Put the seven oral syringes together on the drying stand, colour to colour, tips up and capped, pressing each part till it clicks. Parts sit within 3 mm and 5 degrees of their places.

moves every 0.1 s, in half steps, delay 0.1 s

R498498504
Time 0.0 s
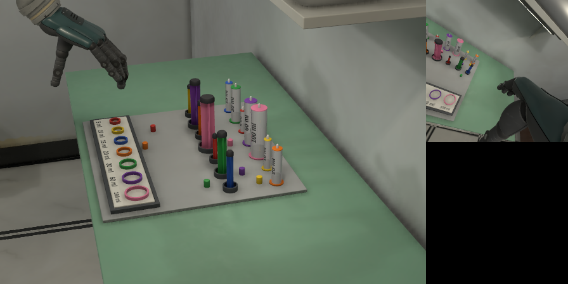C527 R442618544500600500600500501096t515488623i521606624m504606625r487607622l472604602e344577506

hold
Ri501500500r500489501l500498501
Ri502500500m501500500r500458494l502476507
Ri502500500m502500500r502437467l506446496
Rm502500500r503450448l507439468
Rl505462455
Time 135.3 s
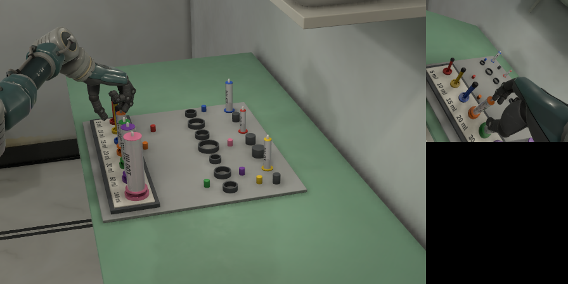C527 R443666611510599507578488561035t515522625i523572625m507572625r490540566l479539560e399625512

Ri501499501
hold
hold
R496506498
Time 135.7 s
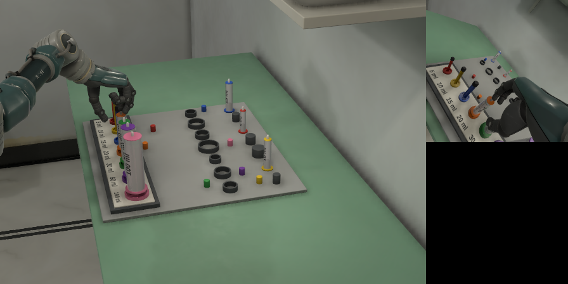C527 R443666611511599508578487561035t515522625i524572625m507572625r490540566l479539560e398626512

R496484498492502508500e512480503
R502460505
R511442516494500504500t500502500i499497500
R530452537m500499500
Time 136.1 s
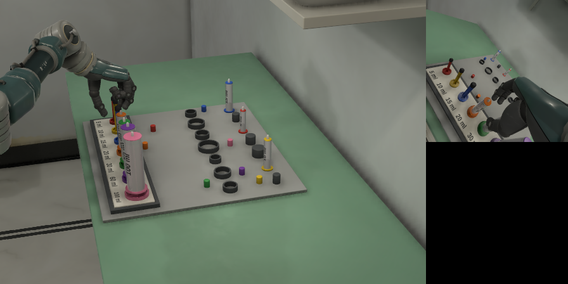C527 R444661611507600505579491560035t515522625i524571626m507572625r490540566l479539560e401623513

R553476558497500503500
R570498574
R578508582499500502500
R579512584497500501500e569502582
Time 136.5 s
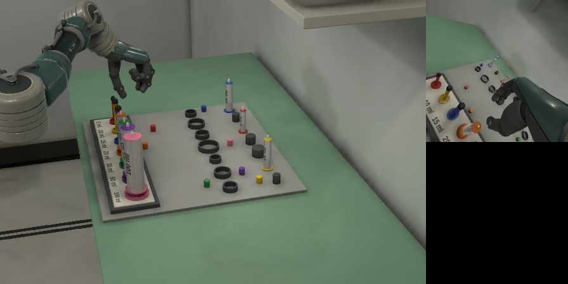C527 R455657623505600504579494561032t515523625i524570626m507571625r490540566l479539560e414622524

R579512584497500501500
R577512583
R580512582499500502500
R580514582
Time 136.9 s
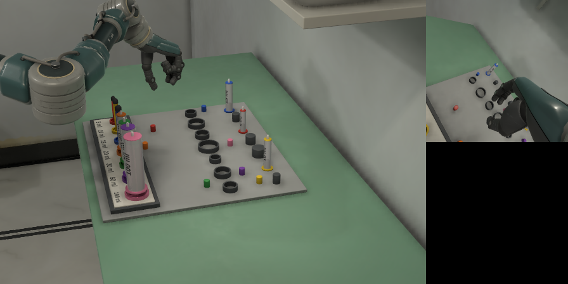C527 R472660640503600502579496561032t515524625i524570626m507571625r490540566l479539560e428622542

R582514583500500500500
R580514582498500499500
R580514582
R580514582500500500500
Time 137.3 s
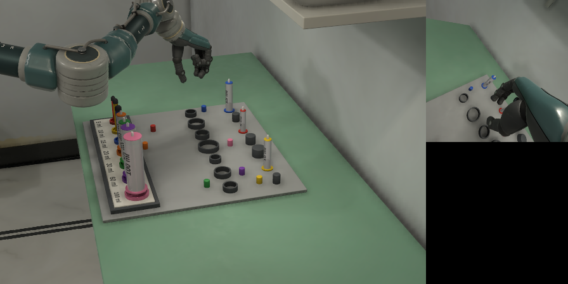C527 R489663656501600500579499561032t515524625i524570626m507571625r490540566l479539560e436623562

R580514582500500500500e512494618
R577518579e505490624
R569522573e499478624
R549526552
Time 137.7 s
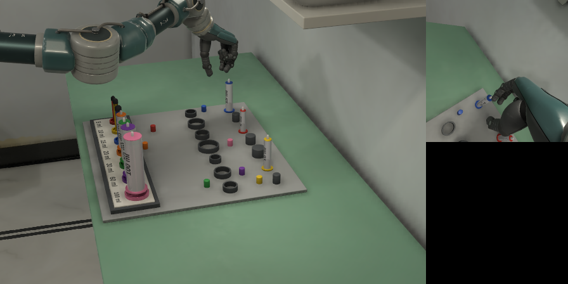C527 R505666672500600500579500561032t515524625i524570626m507571625r490540566l479539560e438622586

R531522529
R513518510501502498500
hold
hold
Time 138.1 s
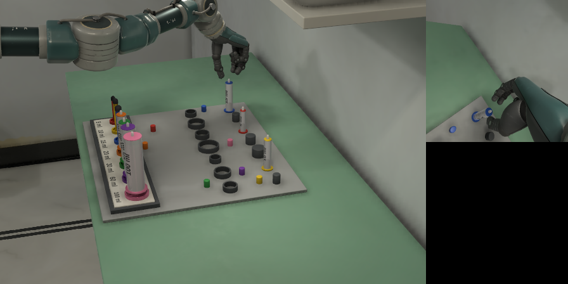C527 R511670678500600500579500561032t515524625i524570626m507571625r490540566l479539560e437621600

hold
hold
hold
R496508498
R496518498
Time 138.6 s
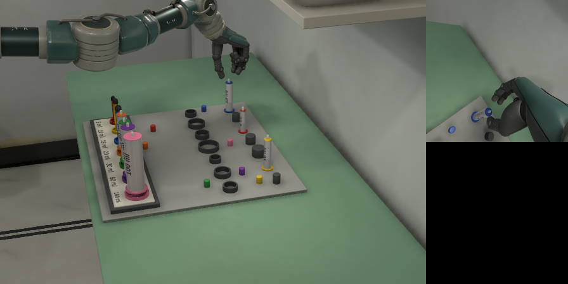C527 R511670678501600500579499561032t515524625i524570626m507571625r490540566l479539560e437621600

R496528498
R498532499
R497530501
R497524501
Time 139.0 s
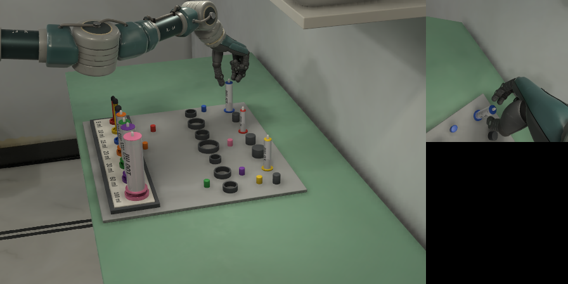C527 R511676678501600500580500561032t515524625i524570626m507571625r490540566l479539560e436623600

R496512500
hold
hold
Rt500503500i500495500m500497500
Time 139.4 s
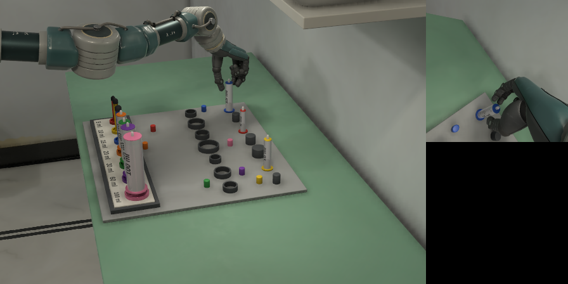C527 R511679678501600500579499561032t515524625i524570626m507571625r490540566l479539560e436625601

Rt500505500i500493500m500495500
Rt500505500i500493500m500495500
Rt500505500i500493499m500495500
Rt500505500i500493499m500495500
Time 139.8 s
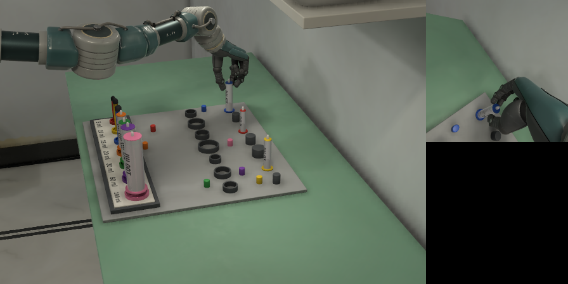C527 R511679678501600500580499561021t515528625i524563626m507566625r490540566l479539560e436625601

Rt500504500i500494500m500495500
Rt499500500i500499500m500495500
Ri500501500m500495500
Rt500500499m500497499
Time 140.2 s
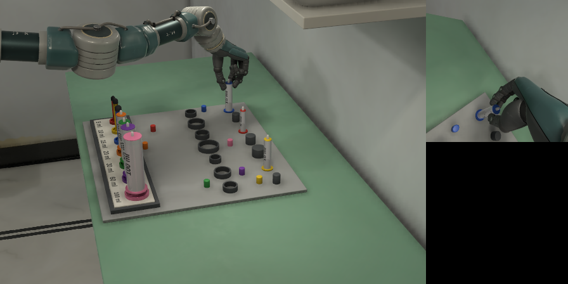C527 R511679678501600500580499561015t515530625i524559626m507560626r490540566l479539560e436625601

Rt501509498i499495499r500500499
Rt501513497i499492498m499497498r500500497l501500497
Rt501509498i499495499m499499499
Rt501509498i499495498m500497498r500500497
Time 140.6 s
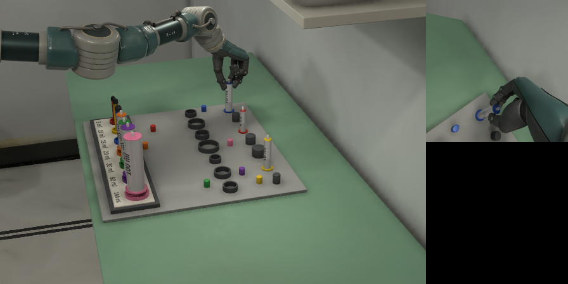C527 R511679678501600500580499561012t515531624i524558626m506560625r490540564l479539558e436625601

Rt501510497i499494498m500496498r500500497l500500497
hold
Rt501511497r500500497
Rm500495498r500500497l501501498
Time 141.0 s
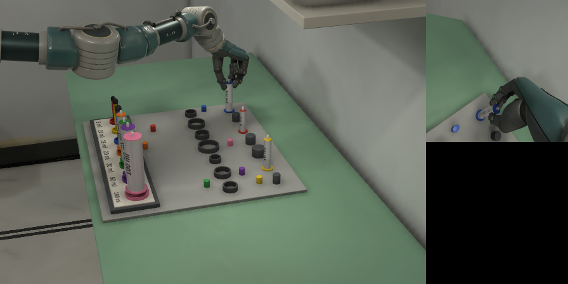C527 R511679678501600500579499561012t515532624i524558626m506560625r491540561l479539555e436625601

Ri498493498l501501498
Rr499501497l500501498
hold
R496498498t502512497l500501499
Rr500501499l500501499
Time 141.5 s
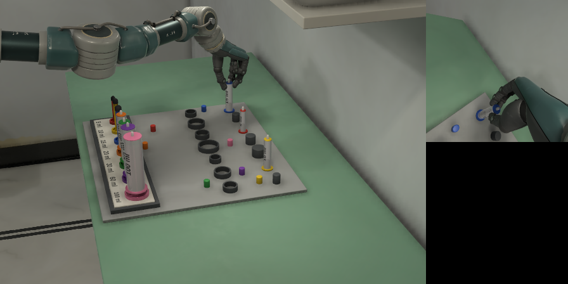C527 R511679678501600500579499561012t515532624i524558626m506560625r490541557l479540552e436625601

hold
Rr500501499l500501499
Ri499492497r500501499
R498488499t502513496
R498466499i498492497
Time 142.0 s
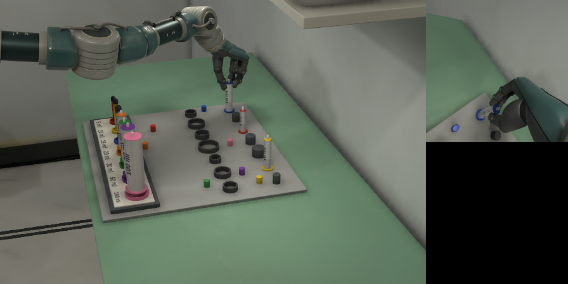C527 R510679677501600500580499561012t515532624i524557626m506560625r490542556l478542551e436625600

R492440499m499494498r500501500
R484420497t502514496e510456482
R464424487m500494498
R439444476
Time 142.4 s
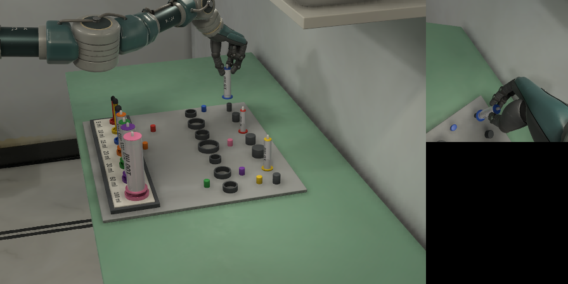C527 R509666677501600500580499561011t515532624i524557626m506559625r490543556l478542551e437620598

R416468457
R407476442
R406478431
R407476427e490490402
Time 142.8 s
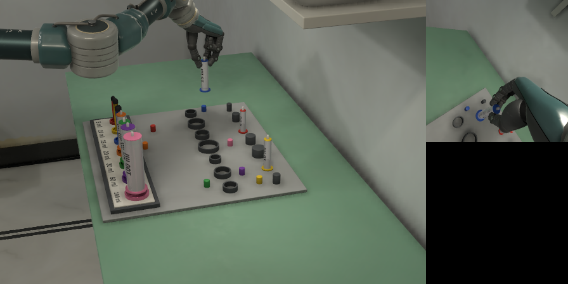C527 R492659668501600500580499561012t515532624i524557626m506559625r490543556l478542551e439616580

R408478425e484486406
R410478426
R410478426
R410480426
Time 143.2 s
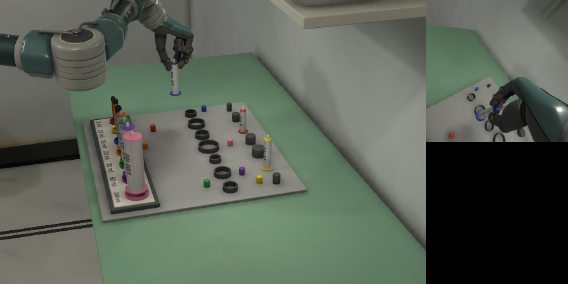C527 R474654653502600501580498560012t515532624i524557626m506559625r490543556l478542551e436614559

R411480429
R415480430e463484423
R427482442e467482436
R447486457e473492458
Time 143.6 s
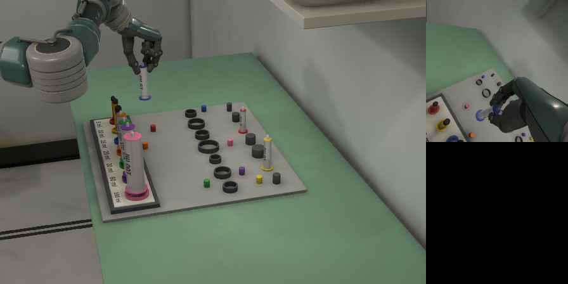C527 R457650638502600501580498560012t515532624i524557626m506559625r490543556l478542551e429612543

R468490478e485498474
R484498491
hold
hold
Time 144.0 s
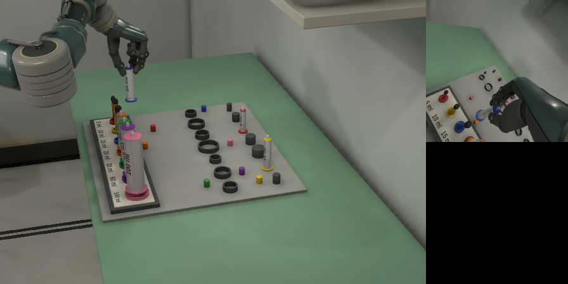C527 R451649633501600500580499561012t515532624i524557626m506559625r490543556l478542551e425611536

hold
hold
hold
R498500504
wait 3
R488500502
R477500499
R467502496
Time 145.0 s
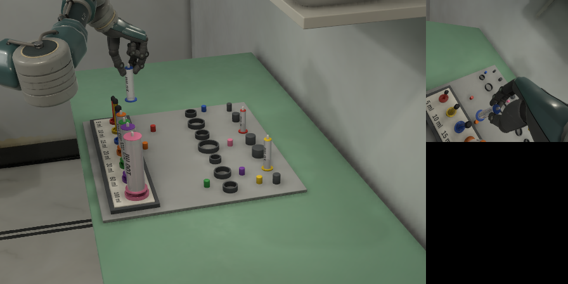C527 R451649634501600500580499561012t515532624i524557626m506559625r490543556l478542551e425611536

R463506495
R471508496
R481510498
R490514502
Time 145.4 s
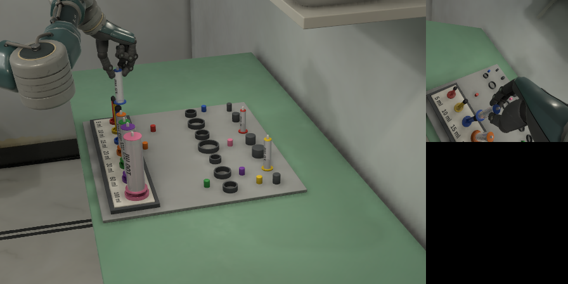C527 R444650632501600500580499561012t515532624i524557626m506559625r490543556l478542551e424612535

R495520502
R498526504
R499530502
R497540503
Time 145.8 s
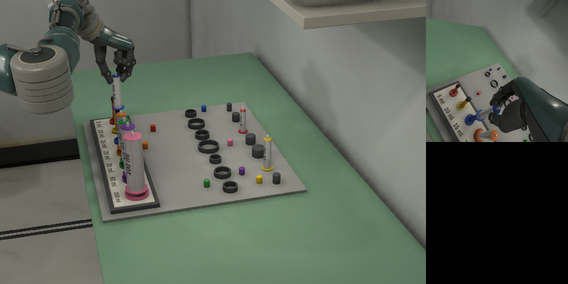C527 R443654632501600500580499561012t515532624i524557626m506559625r490543556l478542551e424614535

R497546503
R499546502
R499538502e494516493
R499538502
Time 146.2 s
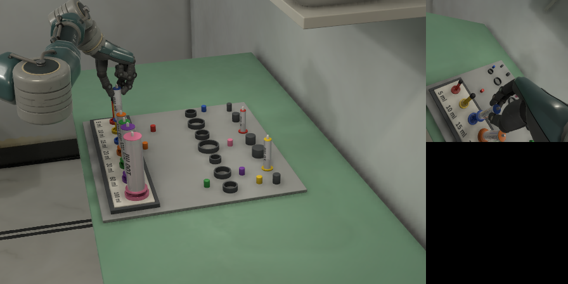C527 R443662632501600500579499561011t515532624i524557626m506559625r490543556l478542551e423619534

R499536502
R499530502
hold
R497512501
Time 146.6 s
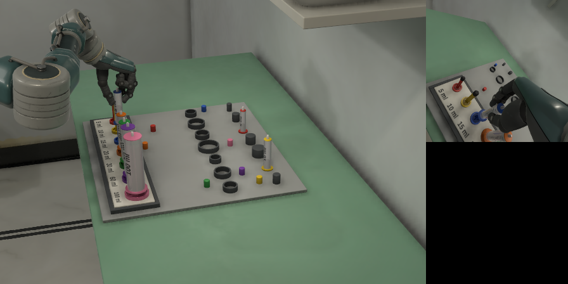C527 R443667633501600501579499561011t516531625i523555625m506559625r490543556l478542551e423621534

hold
Rt500510497i499496499m500497499
Rt500504500i500499500m500499500
R497514501t500499500i500501500m500501500
Ri500502500m500501500
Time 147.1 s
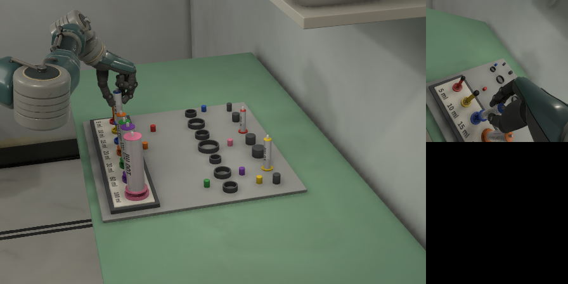C527 R443668633501600500579499561012t515530625i524555625m506559625r490543556l478542551e423622534

R497502501t500499500i500502500m500502500
R497482501501500498500t500498500i500503500m500502500
R497464501502500494500t500495499i500508500m500506500r500499501l500499501
R497456501505500493500t500493499i500512500m500508500r500500503
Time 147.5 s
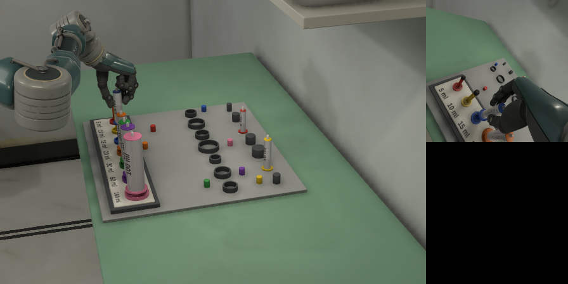C527 R443667632501600501580499561018t515527625i524558625m506562625r490543556l478542551e423622534

R496456500504500495500t500496499m500507500r500499504l501498505
R497456501504500495500t500499500r500497505l500499503
R496458498504500495500r500498506l501499506
R488470482505500493500i500501500
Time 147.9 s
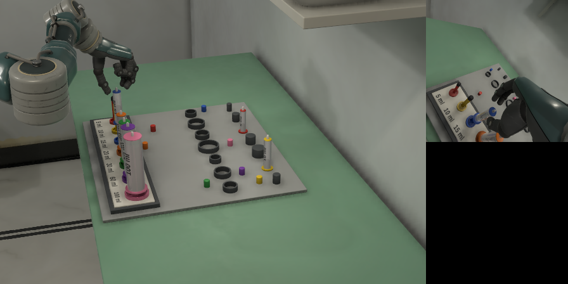C527 R443658632505600504579493561032t515523624i524569625m506570625r490540561l478540555e422618533

R478484464r500501503l501499504
R480496465502500496500r500500502l500500502
R488502482l500500501
R496510498
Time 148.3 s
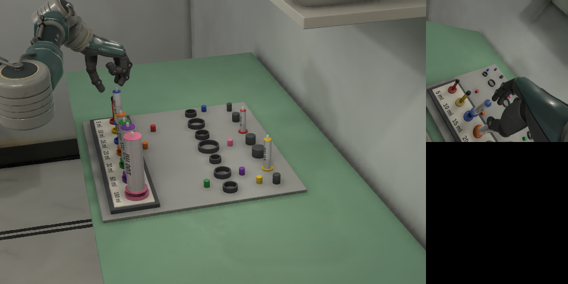C527 R440655626509599506579489560032t515523624i524570625m506570625r490540566l479539559e417617526

R498516504
R499522502e494508493
R497526501e494508493
R496530500
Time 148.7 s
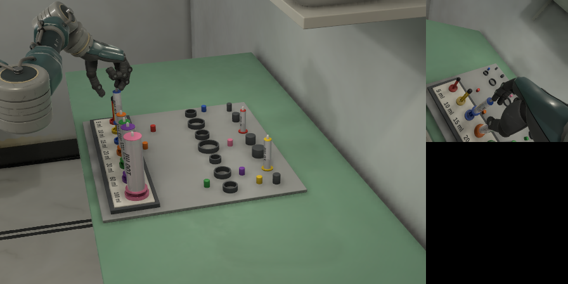C527 R441658626509599506579489560031t515523624i523570625m506570625r490540566l479539560e416618525

R496538500i500501501
R498540499
R498538499
R497538501
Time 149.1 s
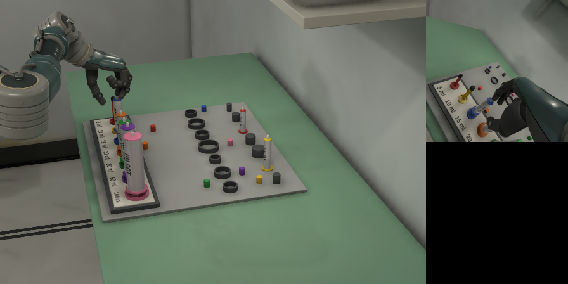C527 R440664626509599507579489560032t515523624i523570625m506570625r490540566l479539560e415621525

R497534501i501501501
R497526501
hold
hold
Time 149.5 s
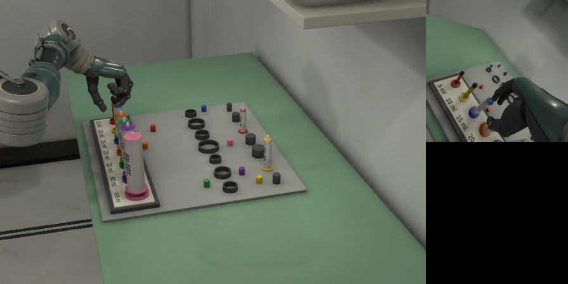C527 R441667626510599507579488560032t515523624i524570625m506570625r490540566l479539560e414624525

R496496498
R501476498496500505500t500502500i500499501m500499501
R524460495496500505500t500504500i499498500m500499500
R549456488497500503500t500509498i499495498m500496499r500500497l500500498
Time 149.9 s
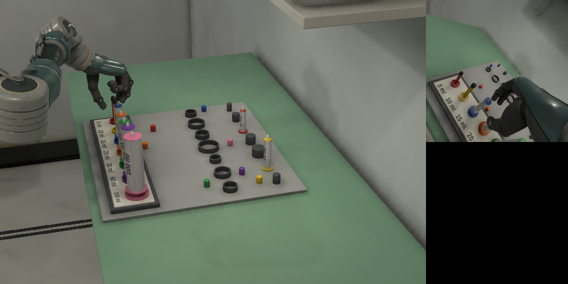C527 R441664626508600506579490560030t515524624i524570626m506569625r490540566l479539560e415623525

R578472477497500503500t499500500i500499499m500499500r499500500l500499500e492470488
R600490471497500503500t500497500i500501500r500500501l500500501e493482491
R609504469t500496501m500502501l500500501e497494497
R609512471497500501500m500501500e505500504
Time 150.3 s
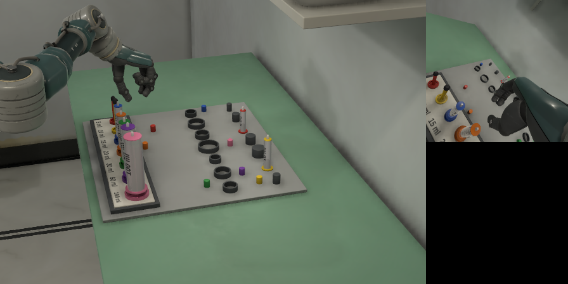C527 R461660619505600504579493561028t515525624i523568625m506568625r490540566l479539560e414617524

R607518470497500503500e509502508
R609518471e516506518
R609520471497500501500e519506521
R607520470497500501500e526506531
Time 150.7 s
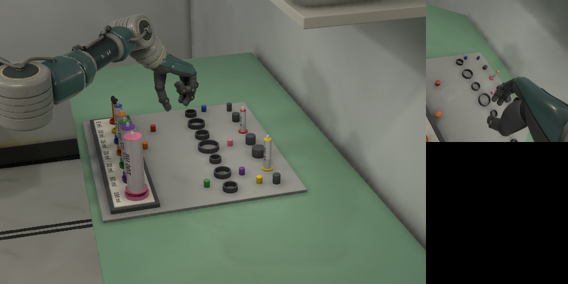C527 R481663613503600502579496561028t515525624i523569625m506569625r490540566l478539560e417617526

R607518470497500501500
R607518470497500501500
R607520470
R607518470497502501500
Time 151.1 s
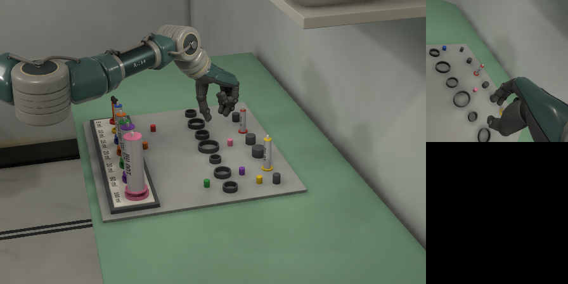C527 R503667606501600501579499561028t515525624i523569625m506569625r490540566l479539560e422619533

R604518471
R596516474
R572514479
R548508486
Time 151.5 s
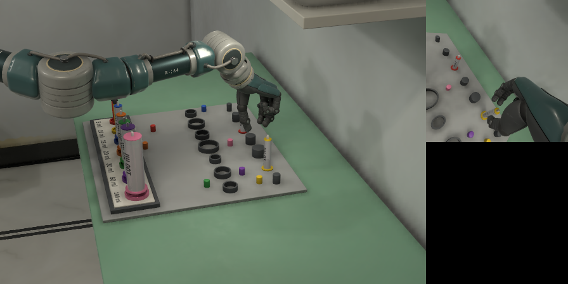C527 R524671600500600500579500561028t515525624i523569625m506569625r490540566l479539560e430621547

R523502492
hold
hold
R497498501500500500500
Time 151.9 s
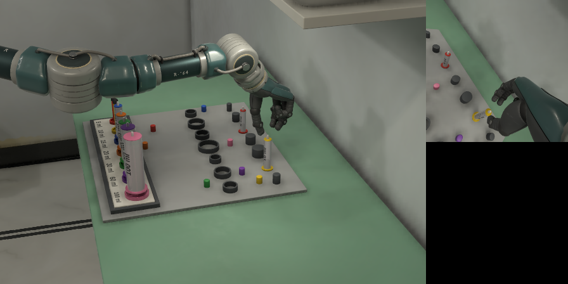C527 R528672599501600500579500561028t515525624i523569625m506569625r490540566l479539560e433622554

hold
hold
R495508502
R496518500
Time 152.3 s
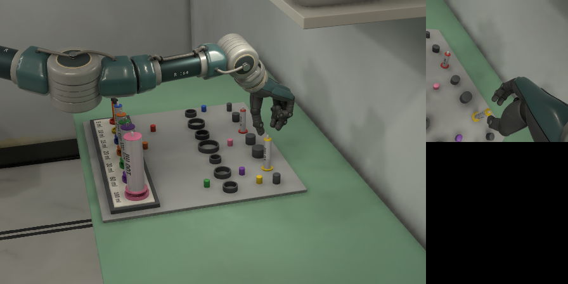C527 R529672598500600500579500561028t515525624i523569625m506569625r490540566l479539560e433622554

R496530500e503512508
R497534501e501512509
R497530503
R497522503
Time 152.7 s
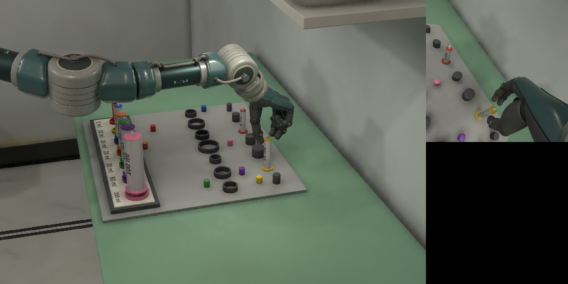C527 R528678598500600500579500561028t515525624i523569625m506569625r490540566l479539560e433624555

R495512502
hold
R497498501
Rt500503500i500498500m500497500
Rt500505500i500496500m500495500
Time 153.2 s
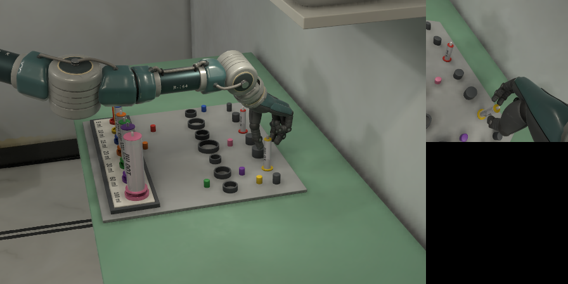C527 R528681598500600500579500561028t515525624i523569625m506569625r490540566l479539560e433626555

Rt500505500i500496500
Rt500504500i500496500m500495500
Rt500504500i500496500m500495500
Rt500504500i500496500m500495500
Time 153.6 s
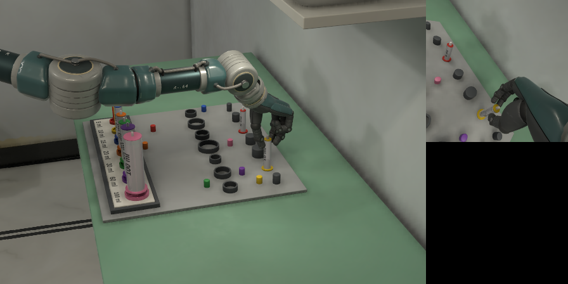C527 R528681598500600500579500561018t515530624i523564625m506563625r490540566l479539560e433626555

Rt500504500i500495500m500495500
Rt500499500i500495500m500499500
Rt500501500i500499500m500499500
Rt500507498i500499499m500497498r500500499
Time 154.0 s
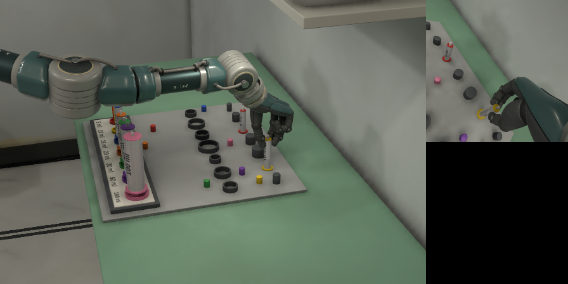C527 R528681598500600500579500561012t515532625i524560626m507559626r490540566l479539560e433626555

Rt501512497i499498499m499495498r500500497l501500497
hold
Ri499496499r500500497
Rm500495498r500500497l501500497
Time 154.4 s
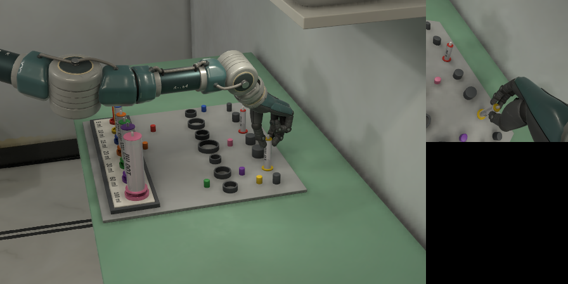C527 R528681598500600500579500561010t515534624i523560625m506559625r490540564l479539557e433626555

hold
Rr500500497
Rt500508497r500500497l500500498
R497494501
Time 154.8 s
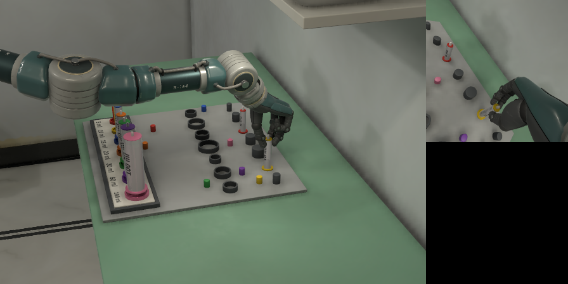C527 R528681598500600500579500561010t515534624i523560625m506559625r491540560l480539554e433626555

R497478501r499501497l500501498
R495454502
R487430501
R477420499r500501499l500501499
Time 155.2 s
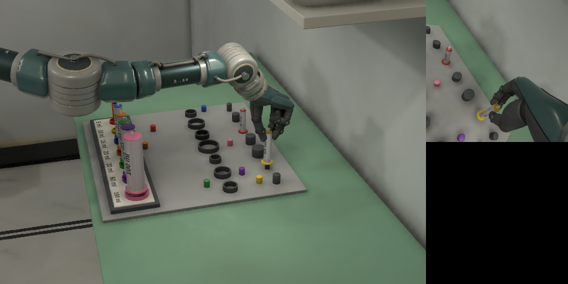C527 R528675598500600500579500561010t515534624i523560625m506559625r490541557l479540552e433624554

R454434502e484468452
R429462508e471480435
R409480530t501509498i499495498r500502499l500501499e467488436
R403484554t501510497m500494497e474492454
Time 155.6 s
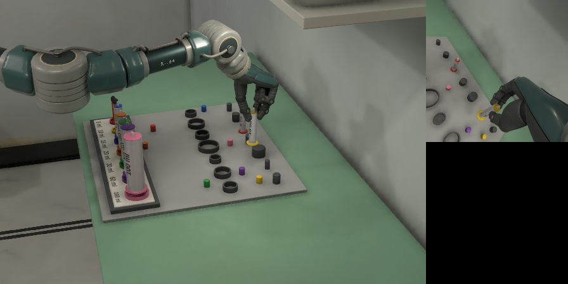C527 R518664599501600500580499561010t515534624i523560625m506559625r490541556l479541551e429618544

R404484572t501512497i499494498e485488474
R408484578m500494497
R408484578
R408484578t501512496
